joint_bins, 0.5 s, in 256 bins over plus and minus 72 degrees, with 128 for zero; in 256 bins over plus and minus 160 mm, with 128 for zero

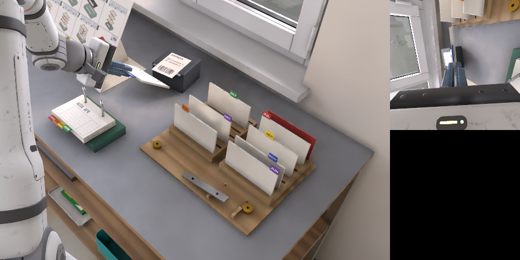R joints -43 35 111 -92 46 39, 601 286 191, 79 -25 -57, -58 3 -82, 4. Torso joints 480. Camera -30 -309 826, 62 36 -70, 56 -83 6

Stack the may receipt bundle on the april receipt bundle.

104 144 139 106 169 177 0 128
